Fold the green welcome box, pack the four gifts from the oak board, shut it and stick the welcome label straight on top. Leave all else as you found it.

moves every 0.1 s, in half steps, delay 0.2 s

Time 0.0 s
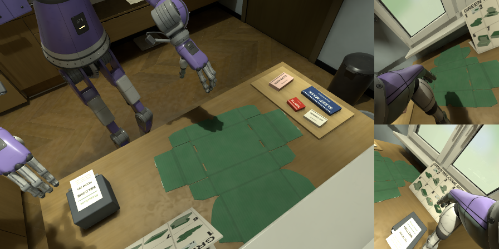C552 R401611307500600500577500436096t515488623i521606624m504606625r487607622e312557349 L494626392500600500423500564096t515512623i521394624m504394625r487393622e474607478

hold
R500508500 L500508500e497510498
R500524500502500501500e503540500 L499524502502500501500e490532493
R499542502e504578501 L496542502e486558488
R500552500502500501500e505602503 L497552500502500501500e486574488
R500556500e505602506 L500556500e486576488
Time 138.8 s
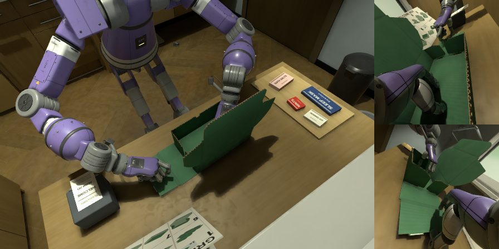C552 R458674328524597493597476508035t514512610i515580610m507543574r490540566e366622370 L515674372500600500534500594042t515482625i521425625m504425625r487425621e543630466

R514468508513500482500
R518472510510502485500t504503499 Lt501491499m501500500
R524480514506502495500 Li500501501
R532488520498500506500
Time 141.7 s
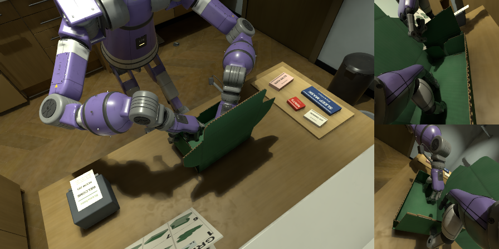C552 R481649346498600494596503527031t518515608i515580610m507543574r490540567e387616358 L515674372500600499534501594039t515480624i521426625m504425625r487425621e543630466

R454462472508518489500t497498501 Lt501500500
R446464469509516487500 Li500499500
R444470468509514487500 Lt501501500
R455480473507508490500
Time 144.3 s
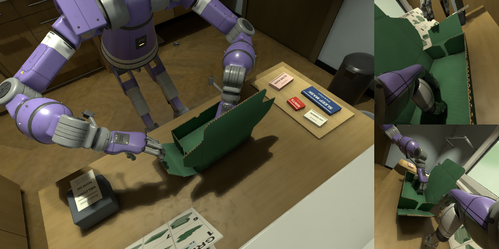C552 R454644332523597502597477505076t515502624i521594625m504594625r488593622e358608368 L515675371500600499534501594040t515480624i521426625m504425625r487425621e543630466

R485546494501504484500t500505500i500495500m500495500r500496500 Li500496501m499500500
R494534498501502491500t500503500m500499500
R501516498t501516498i500490499m500494499
R503506500t500502500i500498500m500499500 Lt500506501
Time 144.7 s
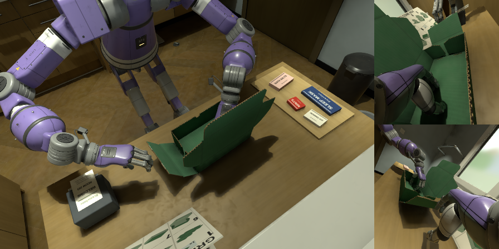C552 R447655330539592501592461501056t515512624i521584625m504584625r488583622e351608374 L515675371500600500534500594041t515480624i521425625m505425625r487425621e543630465

R501502498500500500500t500497500m500499500
hold
hold
R525504513501496496500 Lt499506501
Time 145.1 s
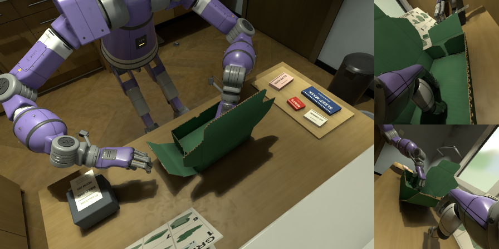C552 R446657331540592501592460501049t515516624i521580625m504580625r488581622e352610375 L515674371500600499534501594041t515481624i521425625m504425625r487425621e543630465

R549502527500490493500
R562486534501484491500
R559468531501478491500
R563464532502476490500 Lt499507501
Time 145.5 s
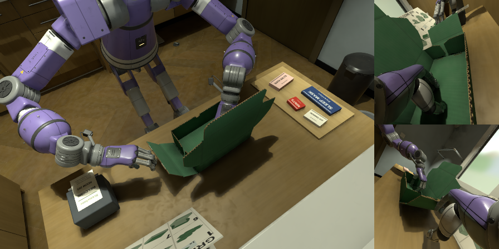C552 R453657334543590503590457506052t515513624i521580625m504580625r488581622e355615374 L515674371500600499534501594041t515481624i521425625m504425625r487425621e543630465

R566472534502474490500
R571484538502474490500e557532479
R572494536501476491500i501500500
R574506537504476491500
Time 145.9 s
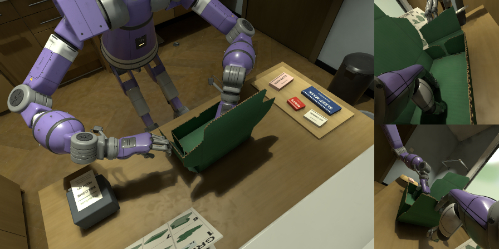C552 R464651341548587511585451518052t515513624i521580625m504580625r488581622e362620371 L515674371500600499534501594041t515481624i521425625m504425625r487425621e543630465

R569518534504476491500
R555528526503474495500
R537534514500476500500i500502500 Lt499507501
R523534506495480507500i500503500
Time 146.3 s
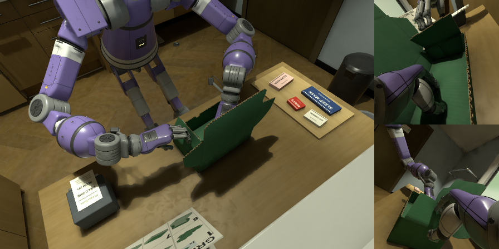C552 R479651349551583521577445532051t515513624i521579625m504580625r488581622e376627368 L515674371500600499534500594041t515481624i521425625m504425625r487425621e543630465

R515534503492486514500 Lt499508501
R513534502487492522500i500502500
R510534502484496526500i500500501
R506522502490500518500i500499500
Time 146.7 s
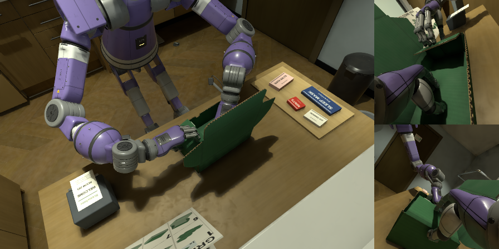C552 R484657352544586527573448544052t515513624i521581625m504581625r488581622e387630366 L515674371500600500534500594041t515481625i521425625m504425625r487425621e543630465

hold
R501504498499500502500
hold
R501504498498500503500t500503500i500497500r500497500
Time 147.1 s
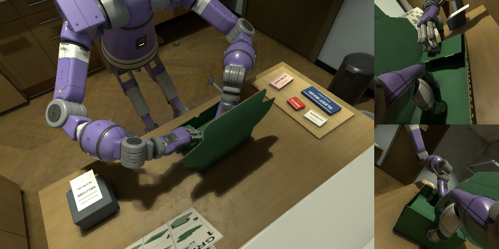C552 R485662352533592521578461548052t515513624i521580625m504581625r488581622e389628364 L515674371500600500534500594041t515481625i521425625m504425625r487425621e543630465

R503512500494500513500t500505500i500495500r500495500 Li501496500
R503520500487500522500r500495500
R504522501484500526500t499500500i499500500r500496500e514478483 Lt499509500
R504520501484500526500t500506500i500497500m500498500
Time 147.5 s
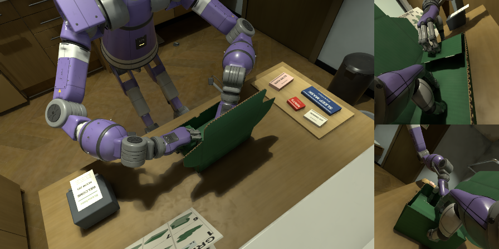C552 R485663352528594518580467550049t515516624i521578625m504581625r488578622e390627363 L515674371500600500534500594041t515481625i521425625m504425625r487425621e543630465

R503518500486500524500 Lt499509501
R503514500487500522500t501507500i500496500m500497500 Lt499505501i500498501
R501512498489500519500t500506499i500495500m500497500r500499500 Lt500495500i499503500m500502500
R501510498491500513500i500495500m500496500r500498500 Lt501488498i499507499m500504499
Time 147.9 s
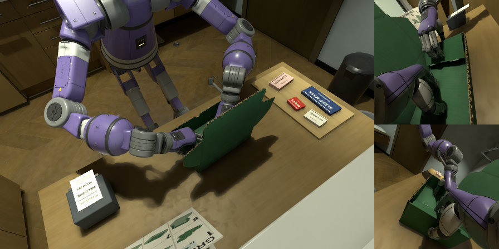C552 R485666352513599508584485552043t515519624i521576625m504579625r488575622e393623360 L515675371500600500534500594042t515481624i522424625m504425625r487425621e543630465

R501508498493500510500t500505499i500495500r500499500 Lt501485497i499509499
R500506497496500509500t500505499i500496499m500497499r500499500 Lt501488498i500508499
Ri500496499r500499500 Lt501492499i500506499m500499500
R498504496t500505499i500496499m500497499 Lt500502501i500503500m500498501
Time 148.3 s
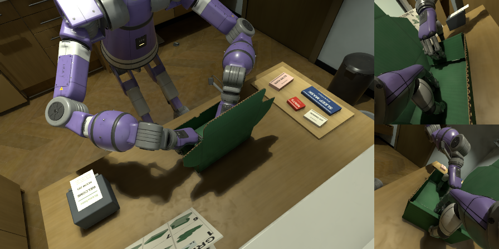C552 R484668351501600501585498553035t515523624i521572625m504575625r488574622e396621359 L515675372500600499534501594034t515475623i521425625m504429624r487425621e543630466

Rt500505499i500495499m500498500r500499500 Lt499505502i500502501
R496502495t500506499m500498500r500499500 Lt499507502i500501501m500498501
R496502495t501506499i500493499m500498500r500498500 Lt499508502
R495502497502500497500t501507499i500492499m500497500
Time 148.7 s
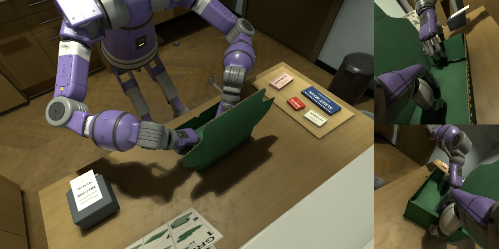C552 R483668351500600501585500553031t515526623i521571625m504573624r488573622e396621359 L515675371499600498534502594028t516470623i521427625m504428625r487425621e543631466

R495500497503500492500t501507499i500491499m500496500 Lt499509501i500499500
R496500495503500492500t500508499r500498500
R496500495505500493500t501508498i499491498m500496499
R496498495506500492500t501509498i499490498m500496499r500498499
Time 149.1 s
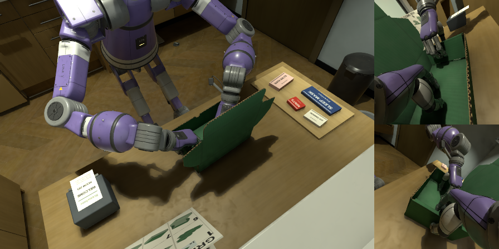C552 R482668350502600502585497553024t515530623i521568625m504571625r488571622e394622359 L515675371499600498534502594028t516471623i521427625m504427625r487425621e543631466

R496500495506500492500t501510497i499489497m500495499r500498499 Lt499509502
R496500495506500492500t501511497i500490497r500498500
R498500496505500493500t501512497i500489497m500496500r500499500 Lm500498501
R498500496503500495500t501512496i500488496m500495499r500499500
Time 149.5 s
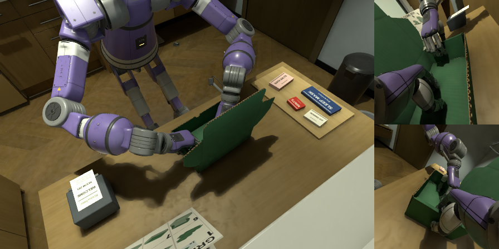C552 R482668350509599506585490552016t515534622i520564625m504566624r488569621e391623360 L515675371500600498534502594029t516472622i521427625m504427625r487425621e543631466

R497500498t501513496i500486496m500494499r500498500
Rt501515495i499485495m500493498
Rt501516495i499484495r500498500
R500500497t502517494i499483494m500492497r500497499
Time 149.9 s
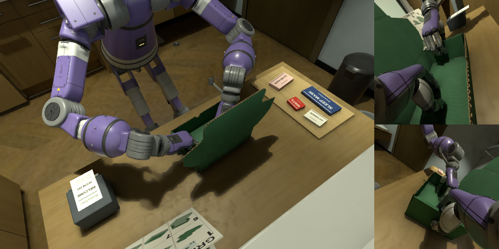C552 R481668350512599507584486552014t515536622i521565625m504566625r488568621e391623361 L515675371500600498534502594029t516471622i521427625m504427625r487425621e543631466

Rt502518493i500482494m501491497
Rt502519492i500481493m501490496r500497499
Rt502521491i499481493
hold
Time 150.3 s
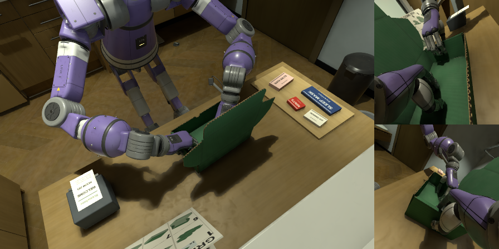C552 R481668350512599507584486552012t515536623i521563625m504565625r488566621e391623361 L515675371500600498534502594029t516471622i521427625m504427625r487425621e543631466

R498500499501500498500t502522491i499481493m500491497r500498500
R498500499505500493500t502523490r500498500
R497498498507500490500t503524490i499481493m500491497r500497500
R497498498508500489500t503525488i498481492m500491496
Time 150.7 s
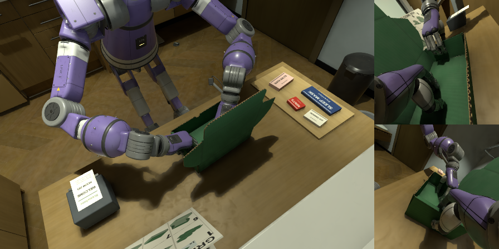C552 R481668349512599508584486552009t515537622i521561625m505563624r488565621e390623361 L515675371500600498534502594030t516471622i521427625m504427625r487425621e543631466

R501496498507500490500t503525489i499482493m500493498r500497500
R501494498t503526488i500481492m500492497r500497499
Rt504527487i499480492m500491497r500496499
R502496501501500498500t504530485i497479490m501490496
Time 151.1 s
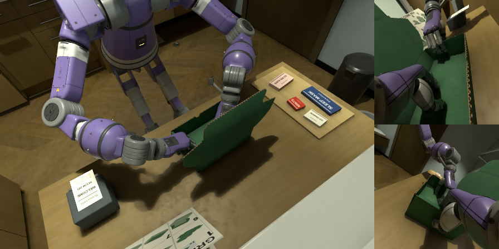C552 R481668349519597512583477551004t515540622i520558624m504560624r488562621e389625362 L515675371500600498534502594029t516472622i521427625m504427625r487425621e543631466

hold
Rt506532483i502477489m501489495r501496499
hold
R503498500498500503500
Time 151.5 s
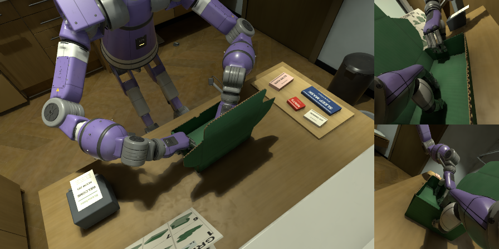C552 R481668349520597513582476551003t514540623i520557625m505559624r487562621e389625362 L515675371500600498534502594030t516472622i521427625m504427625r487425621e543631466

R504502501491500513500
R506506502487500522500
R508510503483500527500
R507514505483500527500
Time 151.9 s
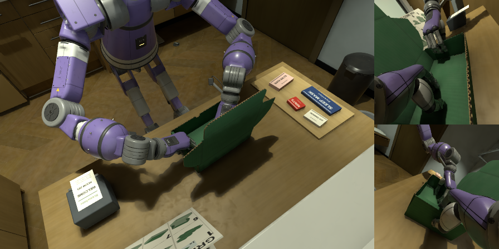C552 R481668349514599509584483552003t515539623i521557625m504559624r488561621e390623361 L515675371500600498534502594030t516472622i521427625m504427625r487425621e543631466

R505522503483500527500
R505528503484500530500t504534482i499479490e534486490
R504534501485500528500
R502538501487500525500t505536480i499480491m500492497r500498500
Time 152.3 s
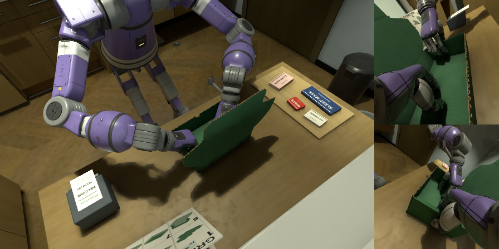C552 R481668350498600498585502553003t515538623i521556624m504557623r488559620e395621359 L515675371500600498534502594030t516471622i521427625m504427625r487425621e543631466

R500540500489500519500
R498544499491500516500
R498544499494500515500i499483492m500494498r500498499
R497544498494500515500
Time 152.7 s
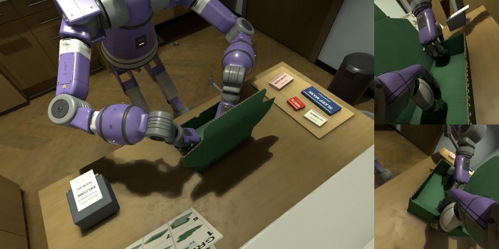C552 R482669350483598488583520552003t515536624i521553623m504555622r488557620e401618357 L515675371500600498533502594031t515472623i521426625m504426625r487425621e542630466

hold
hold
R492528494509500494500t505535483i499487494m500495498
R490520493517500483500t502516495i500494498m500498499
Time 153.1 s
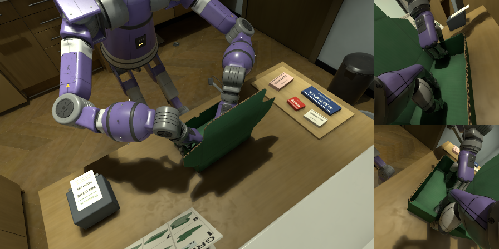C552 R482670350477596484582528550004t515534624i520552622m504555622r488556619e404618357 L515675371500600498533502594031t515472623i521426625m504426625r487425621e542630466

R489512492519500477500t500499500i501500500m500501500r500501500
R491506491517500475500t501498500i502500500
R492500494514500480500t501498500i500501500m500502500r500502500
R493494495509500484500t500498500i500501500m500502500r500503500
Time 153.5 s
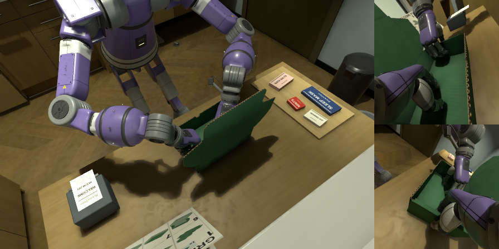C552 R482670350488599493584514553005t514534624i520554623m504555622r488556619e399619358 L515675371500600498534502594031t516472623i521426625m504427625r487425621e542630466

R495484497t500495500i500503500m500504500r500505500
R500470497t500490500i501513500m500513501r500512501
R500454497502502501500t500487500i501521501m500518502r500513502
R498442496i501518501m500513502r500512502
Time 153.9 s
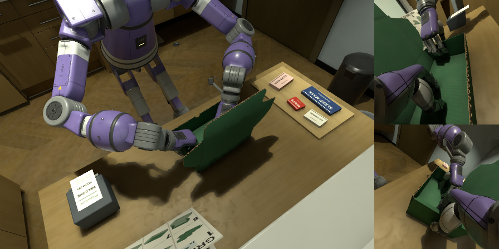C552 R481667350500600499585500553014t514530624i520558624m504560623r488561620e394620358 L515675371500600498534502594031t516472623i521427625m504427625r487425621e542630466

R493440495506508499500i500507501
R490446493510516500500e482476490 L500522507
R486464492513524502500 L493508503506498499500
R483480493516528501500 L482492497506496499500
